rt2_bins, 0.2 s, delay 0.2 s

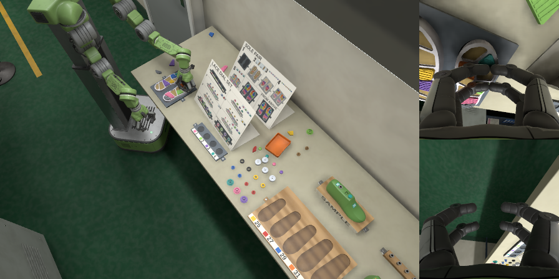R 367 -435 68, 18 -10 -98, 49 87 0, 37, tips 18 -27 131, 18 26 131, -18 26 131, -18 -26 131. L 523 -131 27, -6 -17 -98, 91 -42 2, 0, tips 18 9 126, 18 -7 125, -18 -7 129, -18 7 129. Base. Camera 996 -1274 1593, -15 46 -88, 98 17 -8

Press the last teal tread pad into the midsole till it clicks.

0 129 128 128 128 128 128 181 128 128 128 128 128 128 128 128 128 128 128 128 129 128 145 128 128 128 191 128 137 129 128 116 128 128 116 129 128 139 129 128 128 128
